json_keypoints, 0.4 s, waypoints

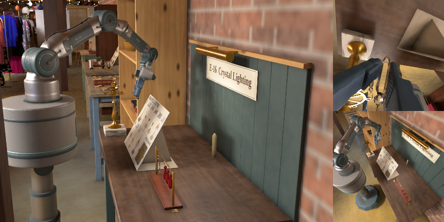R 584 204 244, -41 -16 -90, -16 -96 25, 14. Base. Camera -264 -1781 681, 45 86 -24, 89 -46 0
{"arm": {"points": [633.4, 224.1, 351.2, 586.5, 220.8, 239.5, 581.1, 187.9, 248.0]}, "base": [0.0, 0.0, 0.000]}

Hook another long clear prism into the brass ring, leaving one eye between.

{"arm": {"points": [643.3, 302.8, 293.4, 580.8, 303.5, 190.0, 584.3, 275.1, 191.7]}, "base": [0.1, 0.3, 0.000]}
